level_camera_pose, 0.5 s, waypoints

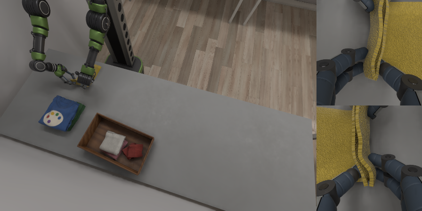R -646 1010 559, 46 83 -31, -27 -20 -94, 0, tips 0 -9 147, 12 7 147, -12 9 147. L -555 1010 531, -56 83 -1, 28 20 94, 1, tips 0 8 147, 12 -9 148, -12 -12 147. Base. Camera 1835, 1 94 34, 100 -1 0
R339752390546583469473480406000t500500500i500500500m500500500 L361753383444583499528520594001t500500500i500500500m500500500 B500500500

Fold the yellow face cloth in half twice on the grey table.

R340746394543581461474469408000t500515493i500489496m500488495 L363746387442581490527531591000t500485493i500511496m500511496
